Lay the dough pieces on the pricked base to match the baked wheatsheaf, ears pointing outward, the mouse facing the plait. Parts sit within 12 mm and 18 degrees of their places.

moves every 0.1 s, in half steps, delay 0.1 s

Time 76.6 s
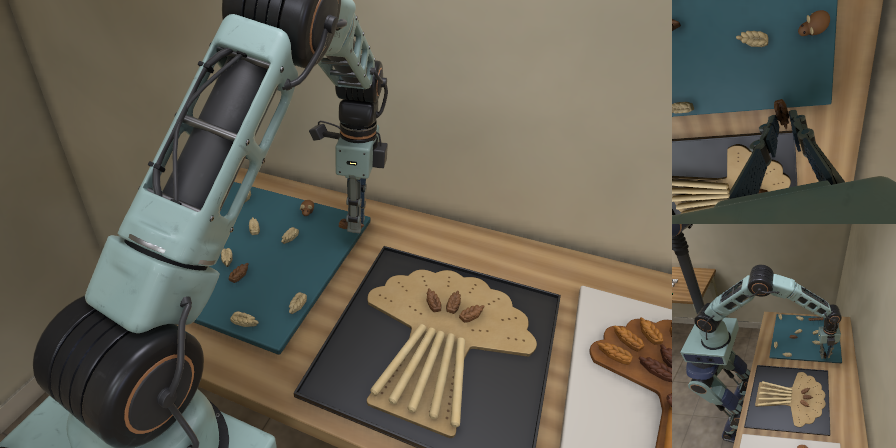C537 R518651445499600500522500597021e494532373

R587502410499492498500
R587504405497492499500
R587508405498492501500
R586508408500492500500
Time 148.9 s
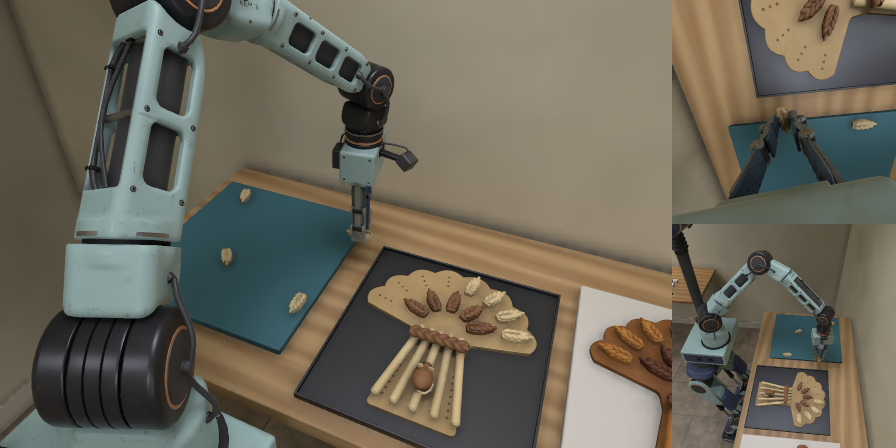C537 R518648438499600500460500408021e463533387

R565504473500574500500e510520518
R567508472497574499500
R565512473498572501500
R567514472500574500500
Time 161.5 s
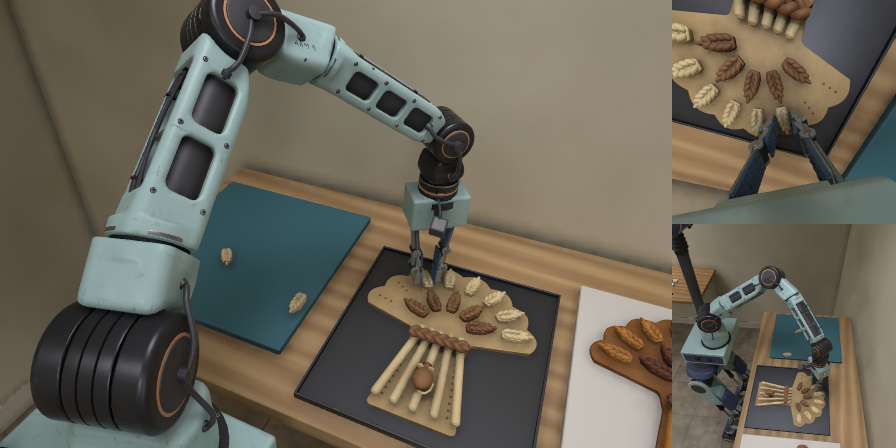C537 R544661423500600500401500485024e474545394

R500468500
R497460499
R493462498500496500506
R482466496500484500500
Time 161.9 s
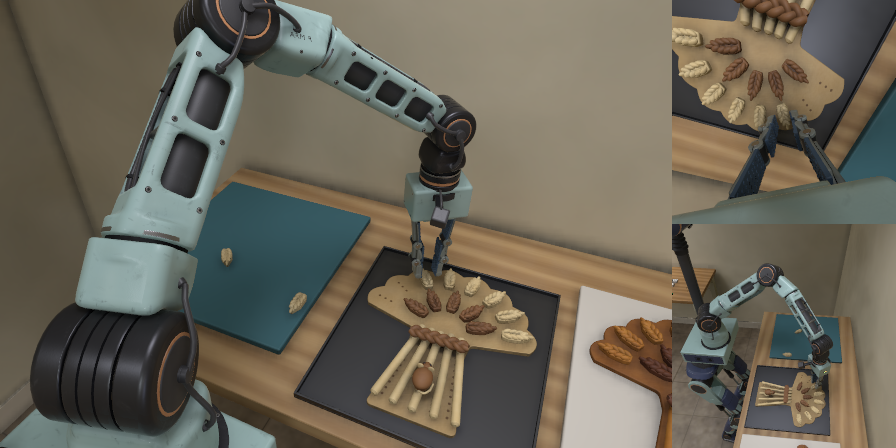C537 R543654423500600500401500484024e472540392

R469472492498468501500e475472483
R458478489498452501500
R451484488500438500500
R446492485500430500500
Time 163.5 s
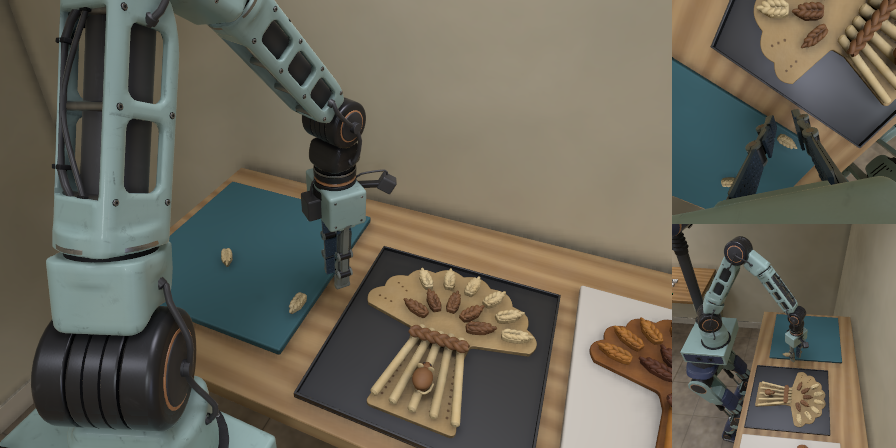C537 R500650411500600500555500416030e461515364

R446510485500434500500
R455508488500446500500
R468504492500460500500
R479502495499476503500
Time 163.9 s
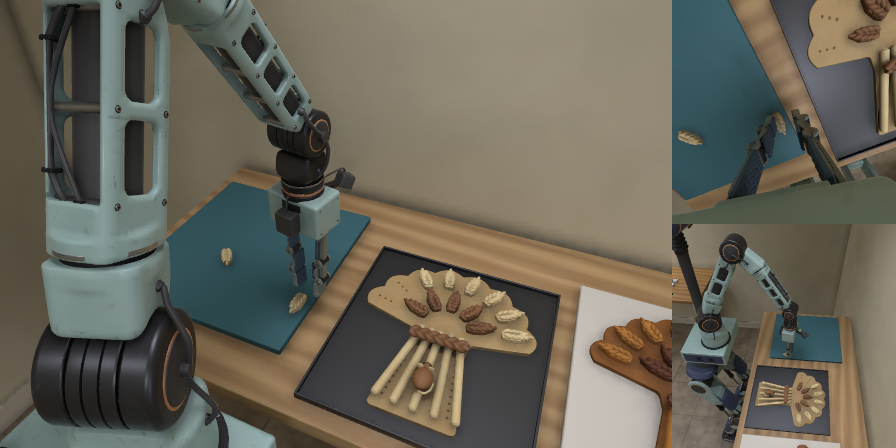C537 R490652409501600500584499445030e461514361

R490500497499490503500
R497500499500498500500
hold
R500500500500500500500
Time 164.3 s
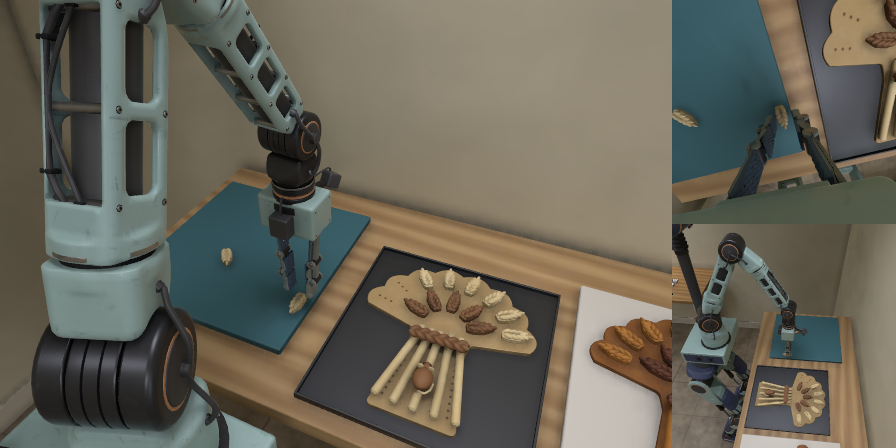C537 R487652408500600500590500456030e460513360

hold
hold
hold
R495504498500498500500
R490508497500494500500
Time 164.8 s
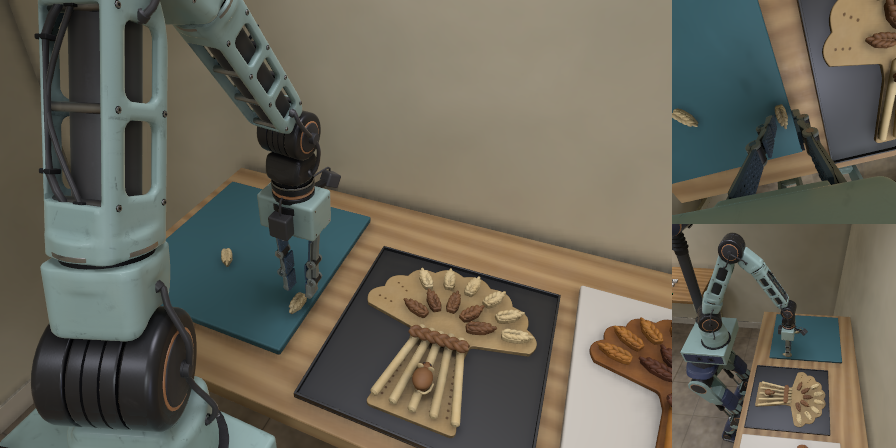C537 R487652408500600500590500456030e460513360

R492516496
R497522497500498500500
R500530500
R500532500e499514528
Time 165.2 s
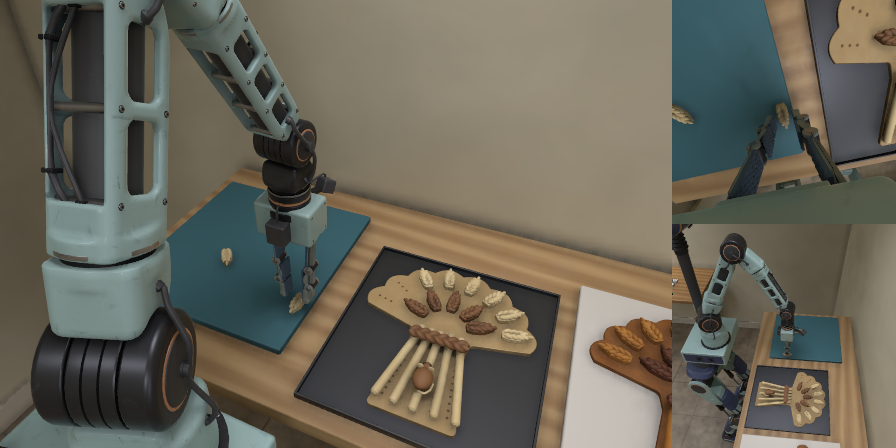C537 R486656407500600500591500459030e461515363

R500522500
R500510500
R500504500
hold
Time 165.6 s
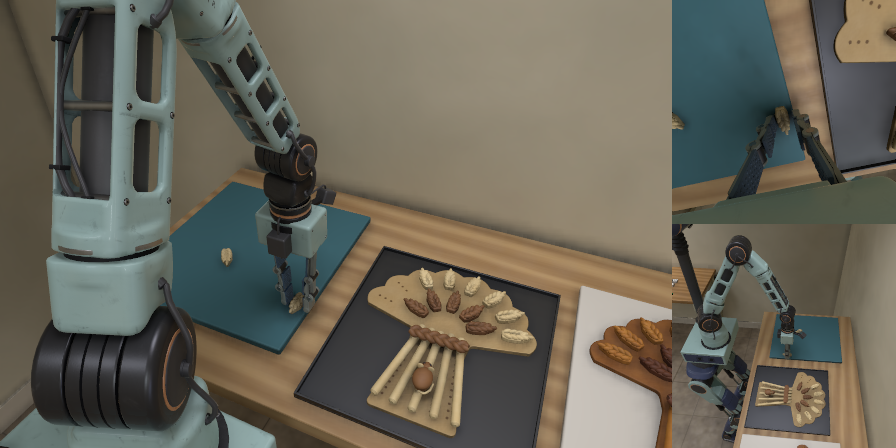C537 R486660407500600500591500458030e461517366

hold
hold
R500500500500500500491
hold
hold
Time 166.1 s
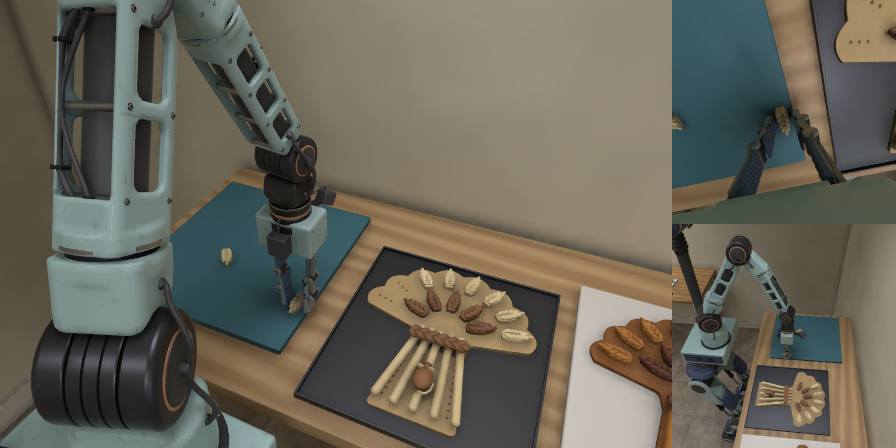C537 R486660407500600500591500458024e461517366

hold
R500492500
R500476500
R502464499
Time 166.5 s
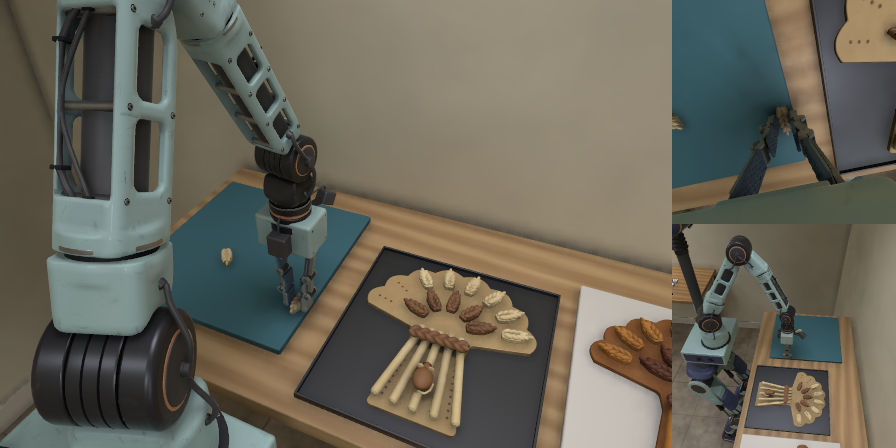C537 R486659407500600500591500458021e460515364

R503460501
R512464504500510500500
R524470506500524500500
R533478509500540500500
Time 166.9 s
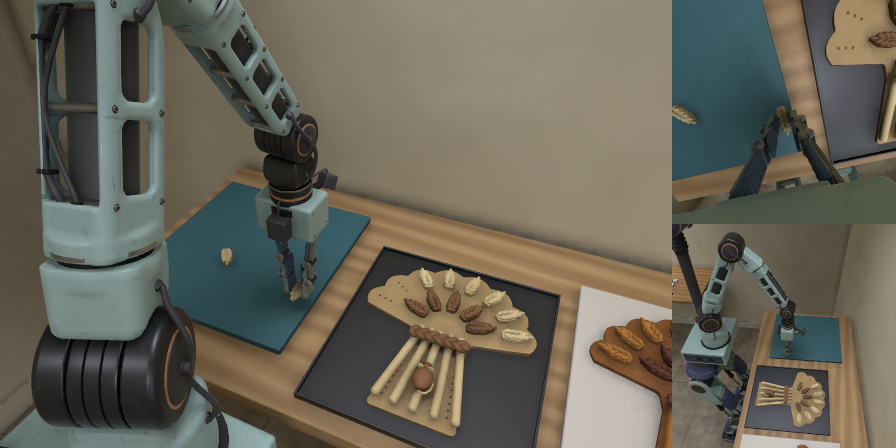C537 R487652408500600500590500456021e459513360

R542486511498554501500
R549492512498564501500
R552496514500568500500
R553500513502572499500
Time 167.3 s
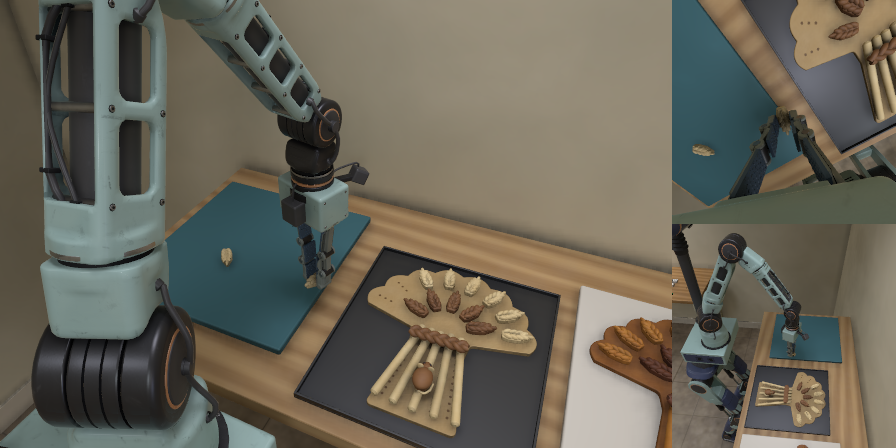C537 R497648410500600499561500421021e460515363

R552502514500572500500
R552500514500572500500
R552500514502572499500
R551502512502572499500
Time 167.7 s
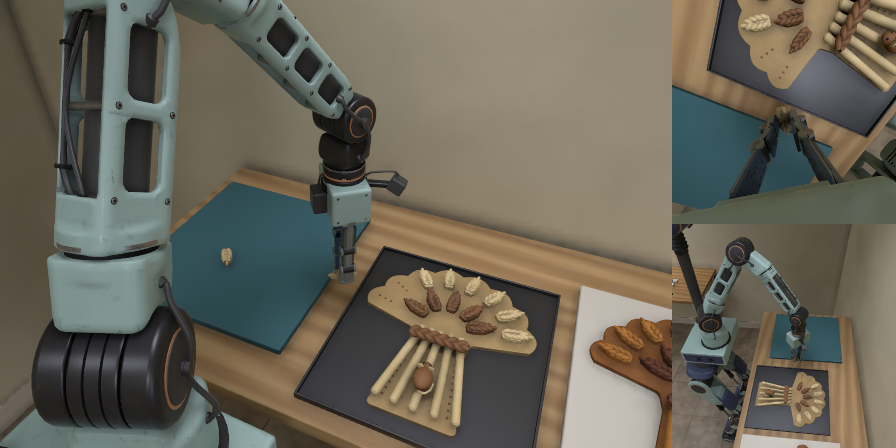C537 R509648413500600500510500401021e462519370

R552506514500570500500
R552512514500570500500
R553518513500572500500e506536547
R551520512500572500500
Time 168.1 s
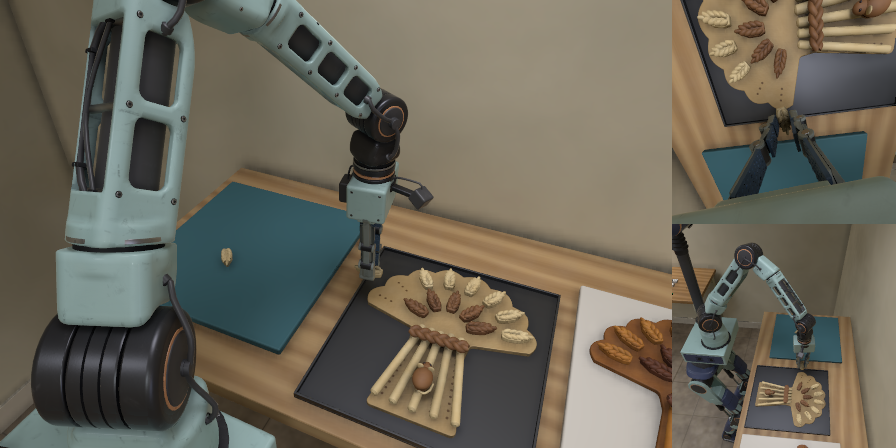C537 R520650416500600500457500410021e464525379

R552518514500568500500
R546514511502558499500
R537508508502546499500
R525504506499532498500
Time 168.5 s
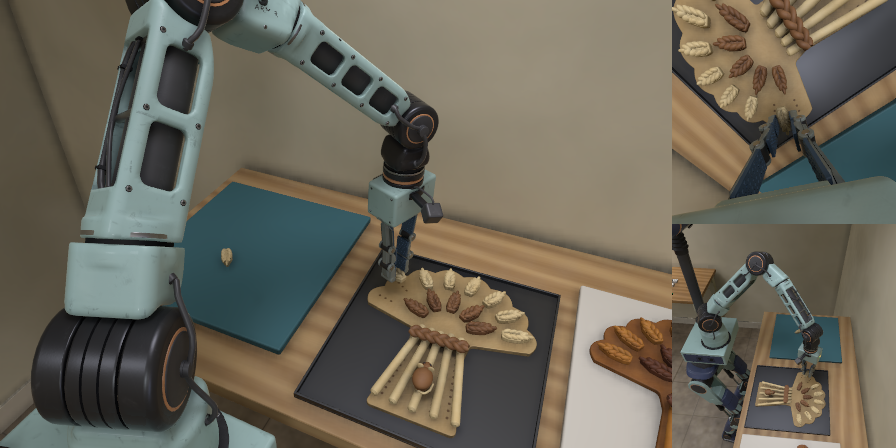C537 R531653418499600500420500440021e467533386

R514502504499516498500
hold
R500498500502500499500
hold
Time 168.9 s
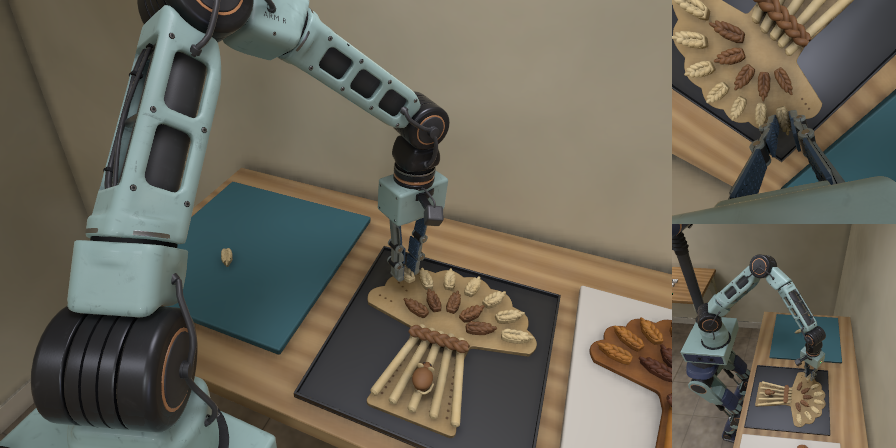C537 R533654419500600500414500449021e468534387

R500500500500500500500
hold
hold
R500512500
R500526500
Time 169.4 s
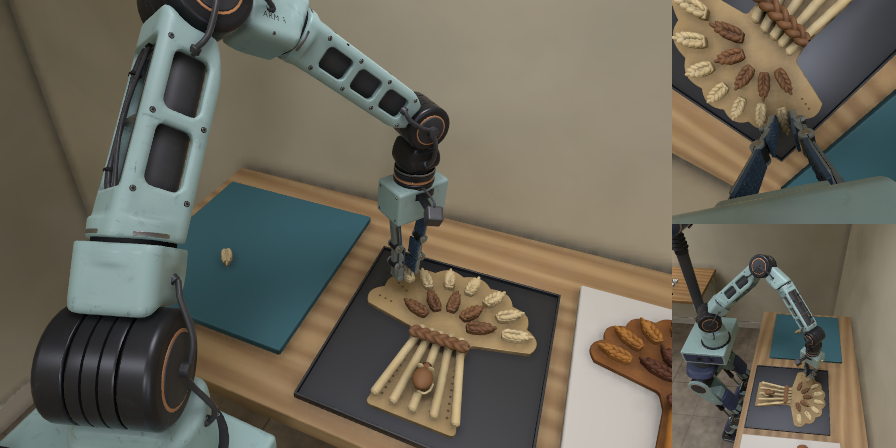C537 R533654419500600500414500449021e468534388

R500532500
R500530500
R500520500500502500500
R500510500500502500503
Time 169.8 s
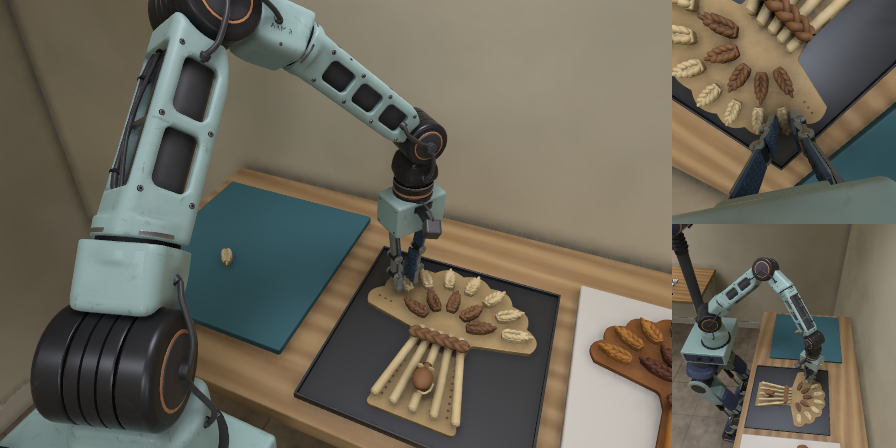C537 R533660419500600500414500449021e469537390

R500504500500500500500
hold
hold
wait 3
R500484500
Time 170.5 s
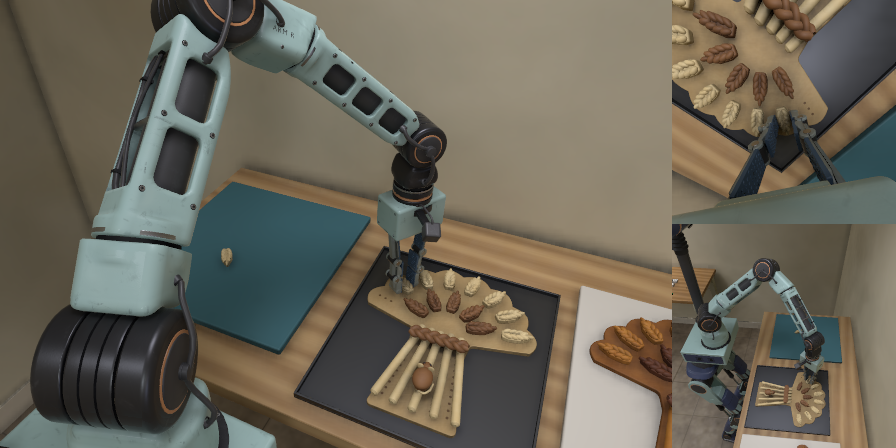C537 R533661419500600500414500449024e470537390

R500468500
R496460501
R491462503500496500506
R477466506500482500500
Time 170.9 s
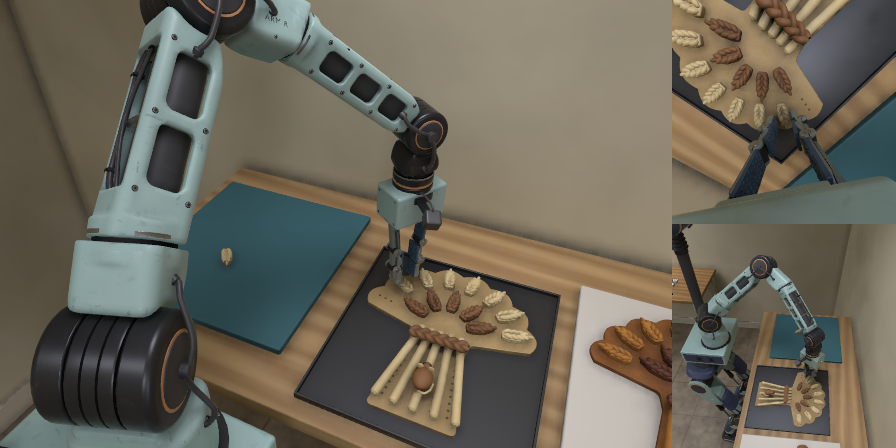C537 R532653419500600500414500448025e467533387

R458470508500466500500
R443478512500452500500
R431484514498438501500
R427492515498430501500
